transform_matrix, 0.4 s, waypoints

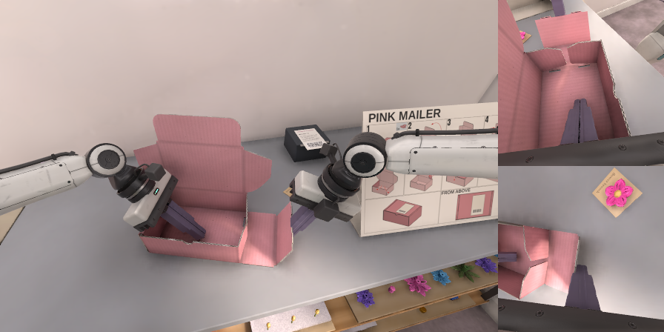R 458 -113 33, 6 37 -93, -15 -91 -38, 0. L 473 104 19, -9 -58 -81, -99 17 -1, 0. Base. Camera 151 -4 502, 76 -3 -65, -4 -100 0
right matrix: 0.986 -0.152 0.063 0.458 -0.164 -0.914 0.372 -0.113 0.001 -0.377 -0.926 0.033; gripper: 0.000
left matrix: -0.140 -0.986 -0.092 0.473 -0.800 0.167 -0.576 0.104 0.583 -0.007 -0.812 0.019; gripper: 0.000
base: 0.000 0.000 0.000

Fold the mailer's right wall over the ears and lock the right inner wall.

right matrix: 0.986 -0.155 0.059 0.461 -0.165 -0.922 0.349 -0.101 0.000 -0.354 -0.935 0.028
left matrix: -0.136 -0.986 -0.096 0.472 -0.807 0.166 -0.567 0.103 0.575 0.001 -0.818 0.004; gripper: 0.005
base: 0.000 0.000 -0.001
